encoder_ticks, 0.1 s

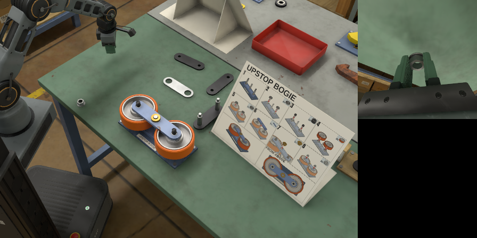R joints 27 37 93 0 50 -133, 507 -224 60, 1 0 -100, -96 -28 -1, 23. Torso joints 505. Base. Camera -725 -828 1229, 61 15 -78, 24 -97 0
2352,2471,3105,2051,2612,530,23,505,0,0,2048

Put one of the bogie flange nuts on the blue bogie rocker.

2412,2429,3146,2051,2613,521,12,505,0,0,2048
